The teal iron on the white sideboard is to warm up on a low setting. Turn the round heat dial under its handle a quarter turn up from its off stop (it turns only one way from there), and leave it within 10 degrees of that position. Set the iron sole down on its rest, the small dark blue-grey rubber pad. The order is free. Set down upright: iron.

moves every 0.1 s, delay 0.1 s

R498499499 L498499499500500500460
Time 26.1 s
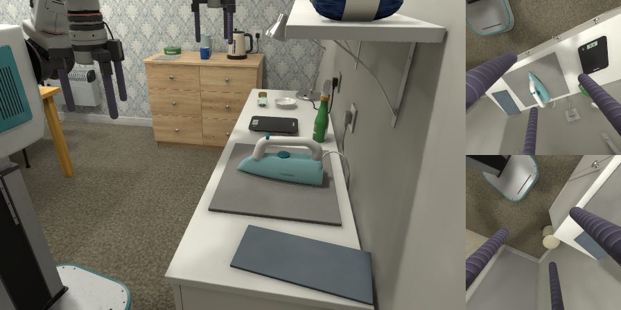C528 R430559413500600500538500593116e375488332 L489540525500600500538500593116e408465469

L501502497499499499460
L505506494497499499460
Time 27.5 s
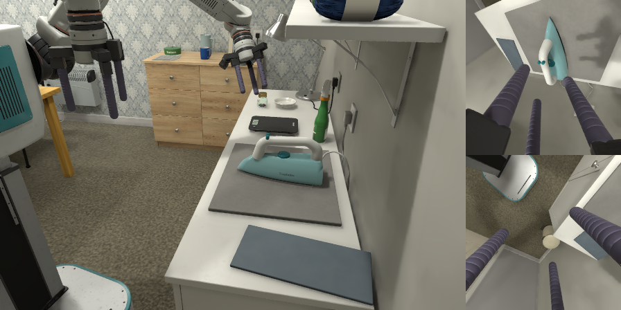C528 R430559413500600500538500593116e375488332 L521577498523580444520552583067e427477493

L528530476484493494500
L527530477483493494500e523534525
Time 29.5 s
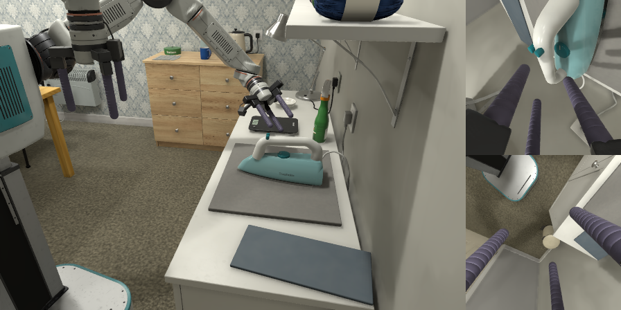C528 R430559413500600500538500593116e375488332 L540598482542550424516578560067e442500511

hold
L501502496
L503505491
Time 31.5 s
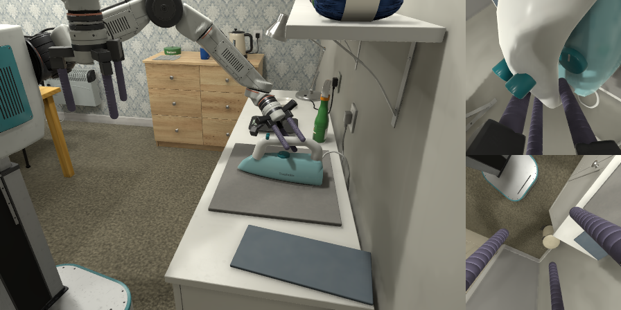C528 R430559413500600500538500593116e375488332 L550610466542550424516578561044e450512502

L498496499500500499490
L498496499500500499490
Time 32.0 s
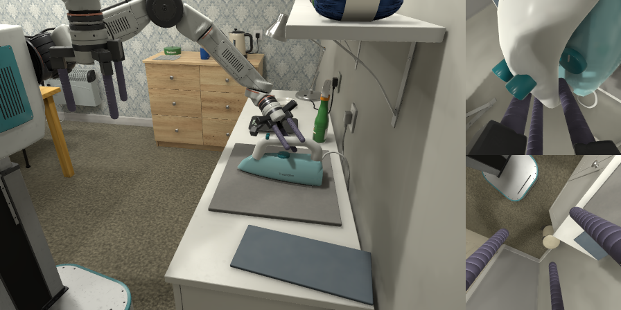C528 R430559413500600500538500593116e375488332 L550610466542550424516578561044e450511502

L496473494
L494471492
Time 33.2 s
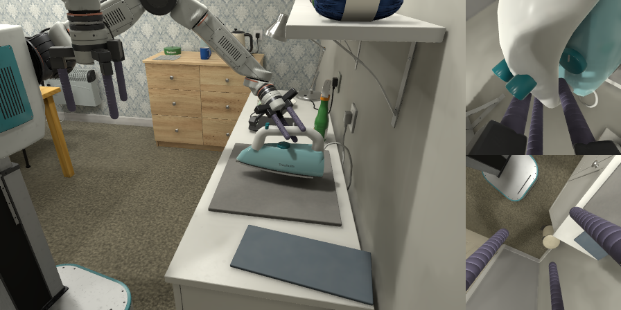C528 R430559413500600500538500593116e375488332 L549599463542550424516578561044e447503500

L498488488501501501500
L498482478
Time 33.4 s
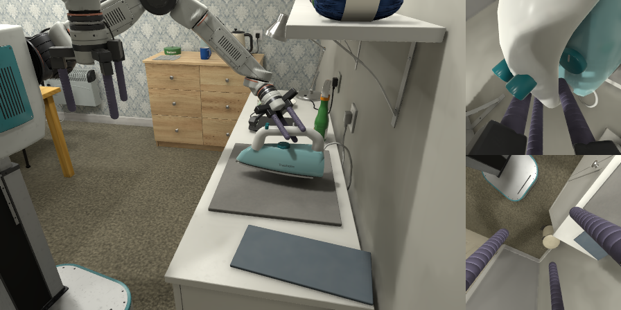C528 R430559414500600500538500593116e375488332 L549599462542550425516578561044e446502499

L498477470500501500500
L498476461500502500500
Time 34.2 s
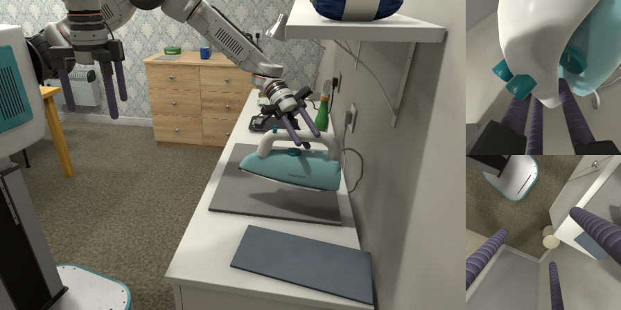C528 R430559413500600500538500593116e375488332 L550589427537551422520578560044e444499481

L498496450501503501500
L498496450500503500500e503519470
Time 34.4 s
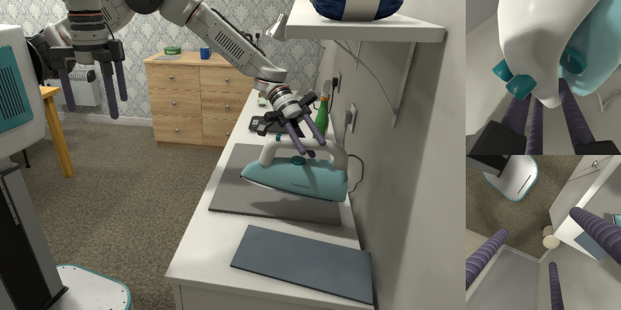C528 R430559413500600500538500593116e375488332 L550589416536551422520577560044e444501475

L499497450500502500500
L498498450501502501500
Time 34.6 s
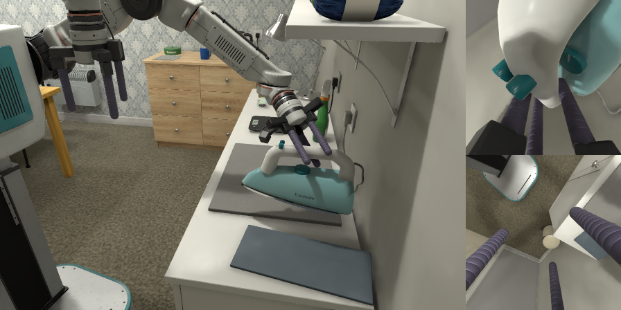C528 R430559413500600500538500593116e375488332 L551589404535551421521578559044e445504469

L498498452501502501500
L498504456500502500500
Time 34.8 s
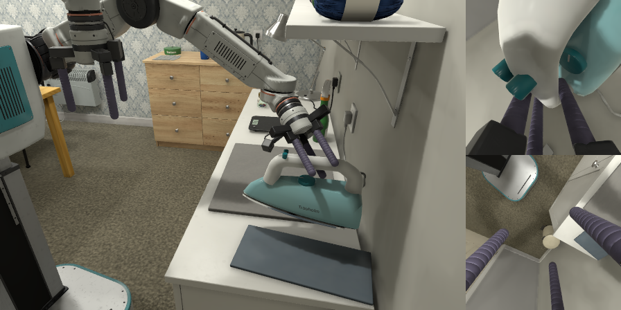C528 R430559413500600500538500593116e375488332 L551590393533552421522577560044e445508463

L498511462500502500500
L498520474500502501500
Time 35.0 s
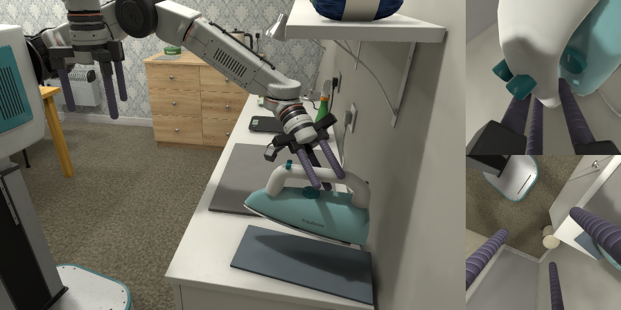C528 R430559413500600500538500593116e375488332 L551591382532551421523577559044e445513458

L498525485e505537490
L498528494e504534493
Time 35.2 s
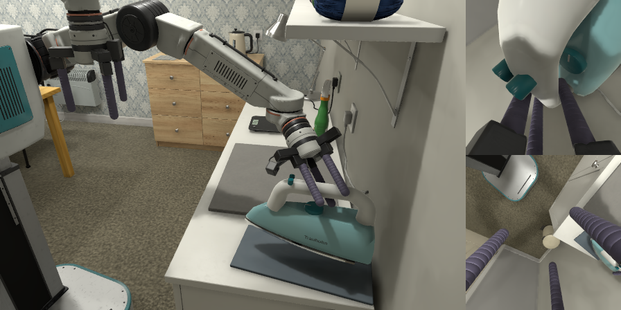C528 R430559413500600500538500593116e375488332 L551596375531551420523578559044e446521455

L497524498e504530497
L497516501
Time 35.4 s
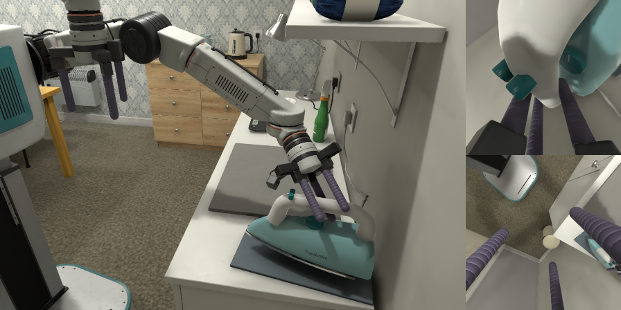C528 R430559413500600500538500593116e375488332 L552604372531551420524578558044e447527453

L496509502
L497503502
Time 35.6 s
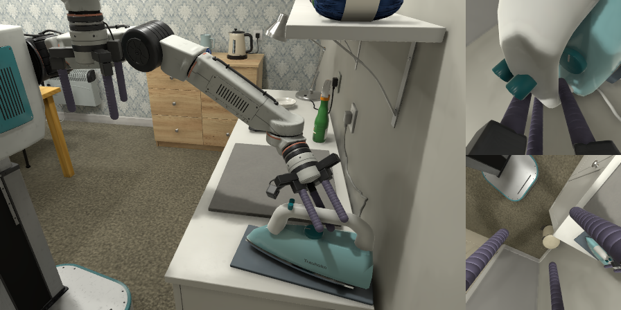C528 R430559413500600500538500593116e375488332 L552609372531551420524578559044e448531453

L496501502
L496498502
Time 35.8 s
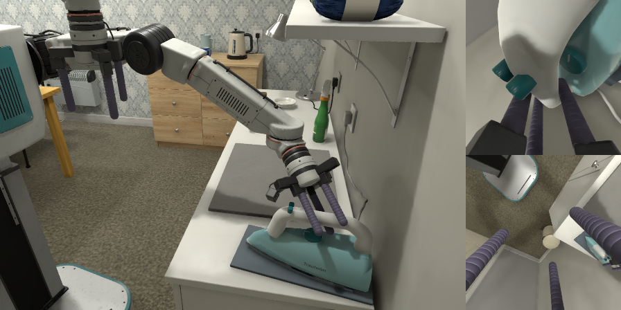C528 R430559413500600500538500593116e375488332 L552611372531551420524577559044e448533453

hold
hold
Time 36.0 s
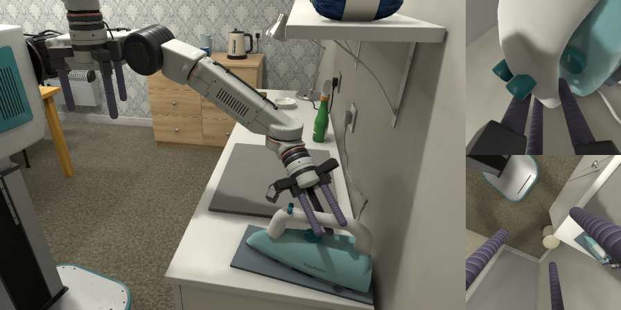C528 R430559413500600500538500593116e375488332 L552611372531551420524578558044e448533453

L497500500501501501523
hold
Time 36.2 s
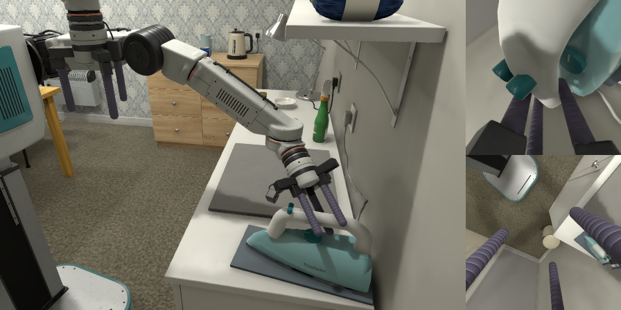C528 R430559413500600500538500593116e375488332 L552611372531551420524578558044e448533453

hold
hold
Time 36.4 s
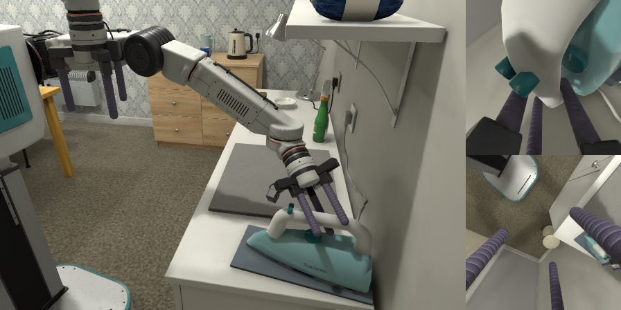C528 R430559413500600500538500593116e375488332 L552610372531551419524578558063e448534453

L497501502501500500500
L496496505
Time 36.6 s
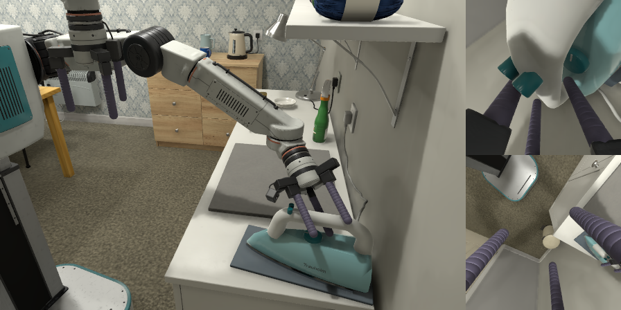C528 R430559413500600500538500593116e375488332 L551611372530551420524578558067e448534453

L494491508
L490489513
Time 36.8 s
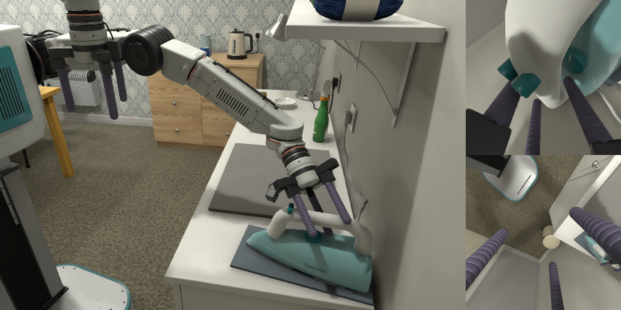C528 R430559413500600500538500593116e375488332 L551611373530552420524577559067e448533453

R498499500 L486489516
L483491515499500500500
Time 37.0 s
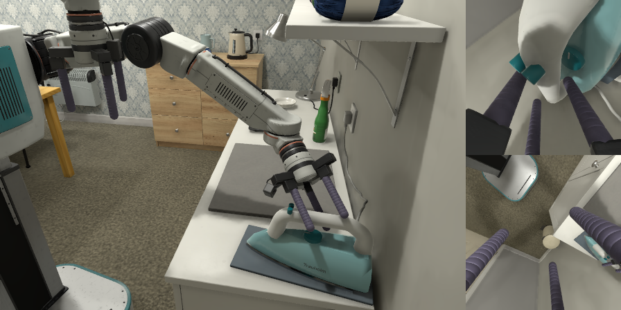C528 R430559413500600500538500593116e375488332 L549609375530552420524577559067e448527455

L480495513e497480505
L482497509500501499500
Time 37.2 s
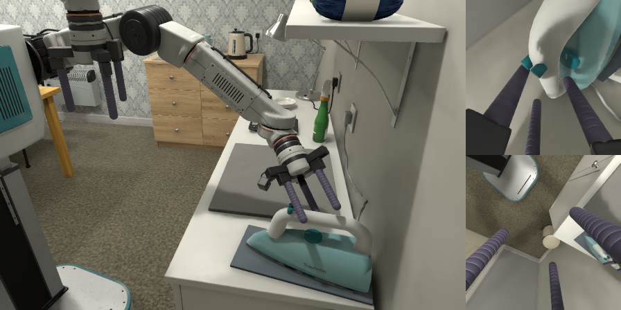C528 R430559413500600500538500593116e375488332 L546607379531551420524578558067e447521457

L487497505500501499500
L493498502
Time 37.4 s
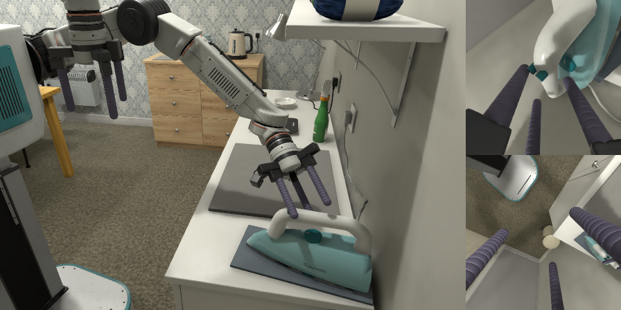C528 R430559413500600500538500593116e375488332 L542606381531550419525578558067e446516458

hold
hold
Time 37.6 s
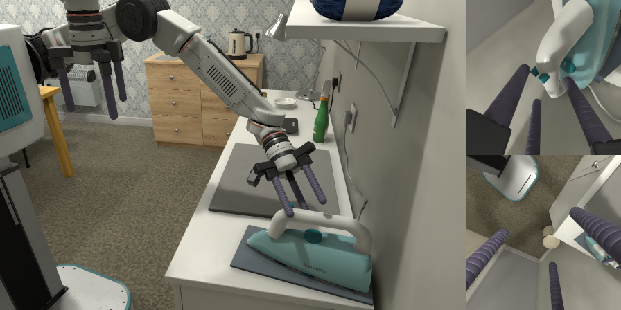C528 R430559413500600500538500593116e375488332 L541606382531550419525578558067e446514458

hold
hold
hold
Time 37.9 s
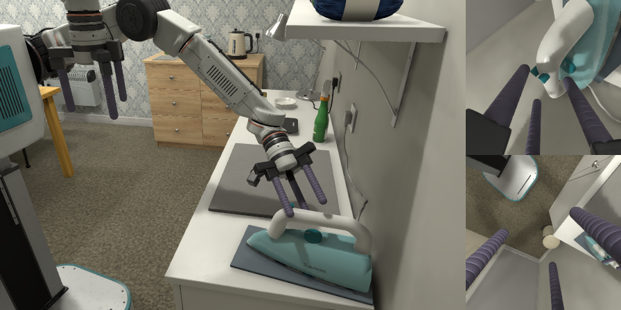C528 R430559413500600500538500593116e375488332 L541606382531550419525578558067e446514458

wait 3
L499500501
hold
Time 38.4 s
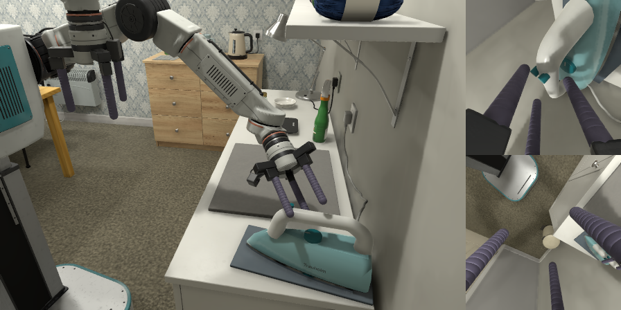C528 R430559413500600500538500593116e375488332 L541606382531550419525578558067e446514458

hold
hold
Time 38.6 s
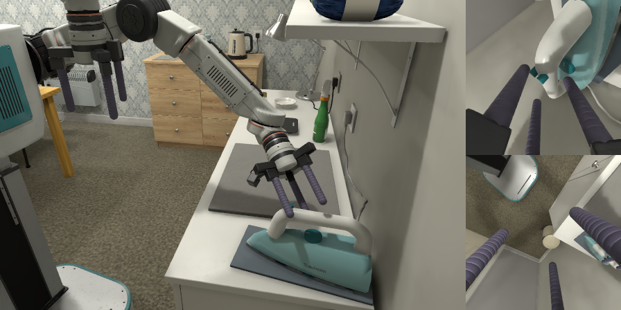C528 R430559413500600500538500593116e375488332 L541606382530550419525578558067e446515458

L498498500500500500528
hold
hold
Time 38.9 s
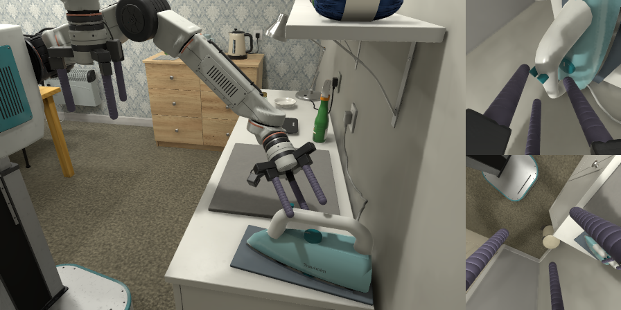C528 R430559413500600500538500593116e375488332 L541606382530550419525578558070e446515458

hold
L498500497
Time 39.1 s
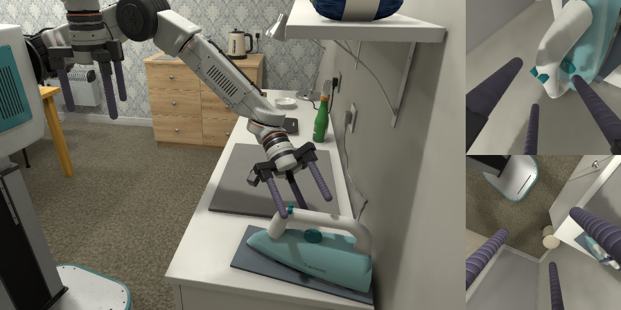C528 R430559413500600500538500593116e375488332 L541606382530550419525578558095e446515458

L498501491
L498502487499501500500
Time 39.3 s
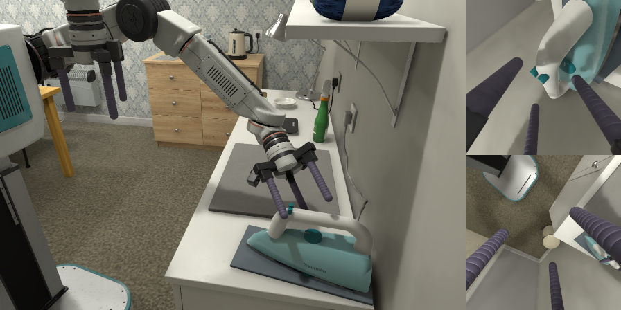C528 R430559413500600500538500593116e375488332 L541606381530550419525578558095e446515458

L498502486
L497504490
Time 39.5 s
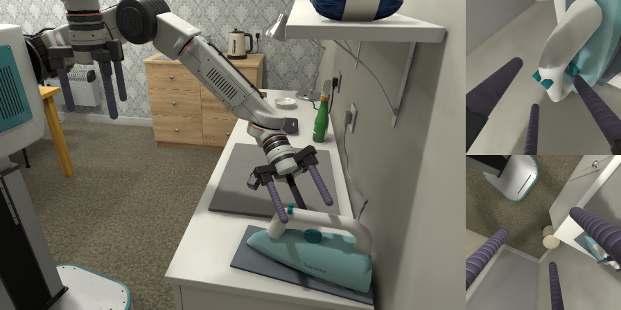C528 R430559413500600500538500593116e375488332 L541607378530550419525578557095e446517457

L498507496
L499510500
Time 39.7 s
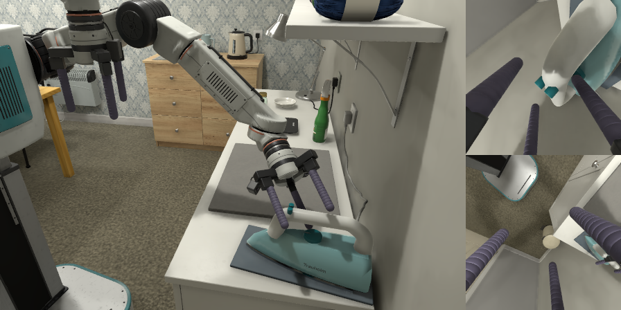C528 R430559413500600500538500593116e375488332 L540608376529550418525578557095e446518456

L499515500
L500517500
